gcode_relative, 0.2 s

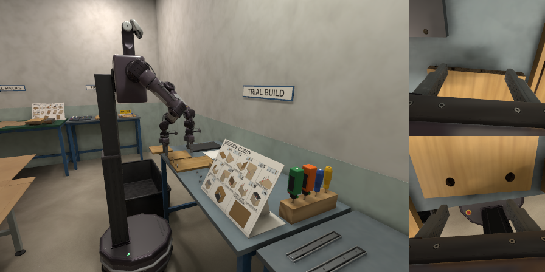R 266 69 48, -1 0 -100, -6 -100 0, 90. L 462 57 48, 1 0 -100, -7 -100 0, 90. Base. Camera -88 -1439 556, 40 88 -24, 91 -41 0

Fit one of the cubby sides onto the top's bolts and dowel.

T1 G91 G1 X0.3 Y-0.9 Z-14.1
T2 G91 G1 X0.4 Y-1.5 Z-13.5
